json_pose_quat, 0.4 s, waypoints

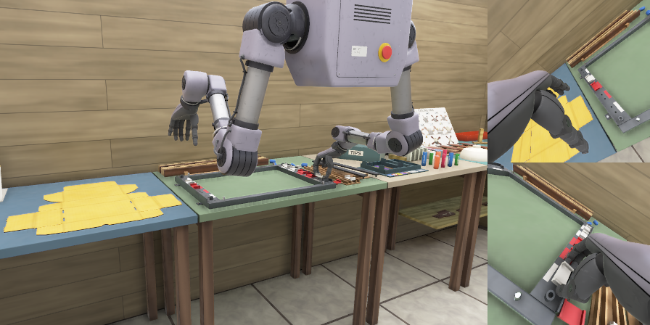R 470 -333 47, 3 16 -99, 99 13 5, 40, tips 15 15 124, 23 70 125, 5 69 124, -12 43 55, -28 40 51. L 430 300 255, 0 0 -100, -100 0 0, 96, tips 15 12 123, 26 -105 124, 5 -106 125, -16 -106 122, -40 -102 103. Base. Camera -781 716 462, 86 -45 -22, -46 -89 0
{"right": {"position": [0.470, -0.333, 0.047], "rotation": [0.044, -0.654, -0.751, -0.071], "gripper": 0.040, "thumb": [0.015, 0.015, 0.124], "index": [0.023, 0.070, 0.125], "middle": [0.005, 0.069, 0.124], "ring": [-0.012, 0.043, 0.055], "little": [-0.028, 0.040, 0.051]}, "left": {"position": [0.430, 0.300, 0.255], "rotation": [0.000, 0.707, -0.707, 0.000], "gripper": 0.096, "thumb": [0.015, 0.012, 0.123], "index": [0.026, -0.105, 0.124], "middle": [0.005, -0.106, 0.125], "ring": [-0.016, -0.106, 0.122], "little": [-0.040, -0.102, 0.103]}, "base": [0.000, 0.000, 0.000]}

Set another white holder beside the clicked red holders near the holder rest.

{"right": {"position": [0.469, -0.333, 0.054], "rotation": [0.044, -0.654, -0.752, -0.072], "gripper": 0.025, "thumb": [0.021, 0.061, 0.107], "index": [0.021, 0.049, 0.118], "middle": [0.005, 0.048, 0.116], "ring": [-0.012, 0.043, 0.056], "little": [-0.028, 0.041, 0.051]}}
